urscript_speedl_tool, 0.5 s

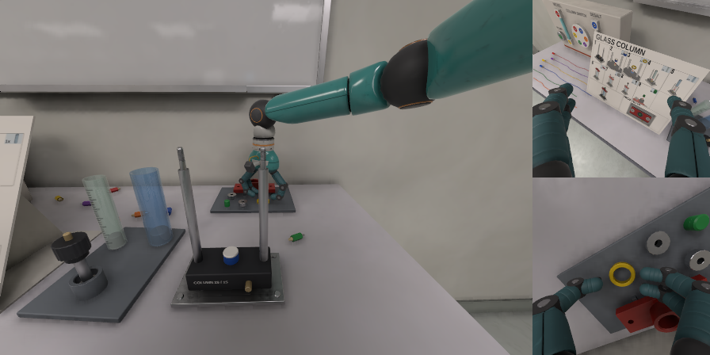R -8 253 492, 0 100 0, -91 0 42, 46, tips 0 -32 130, 12 31 131, -12 31 131. L -531 -44 77, -44 53 73, 86 1 51, 126, tips 0 75 145, 12 -74 147, -12 -74 147. Base. Head -41 21. Camera 1059, 0 36 93, 100 0 0

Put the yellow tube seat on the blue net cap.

speedl(in_tool([0.001, 0.000, 0.019, 0.00, 0.00, 0.00]), a=5) # right
rq_move(177) # right
set_thumb([0.000, 0.014, -0.001]) # right
set_index([0.000, -0.010, 0.000]) # right
set_middle([0.000, -0.011, 0.000]) # right
speedl(in_tool([0.000, 0.000, 0.000, 0.00, 0.00, 0.00]), a=5) # left
rq_move(0) # left
set_thumb([0.000, 0.000, 0.000]) # left
set_index([0.000, 0.000, 0.000]) # left
set_middle([0.000, 0.000, 0.000]) # left
set_base([0.000, 0.000, 0.000])
set_head([0.00, 0.00])
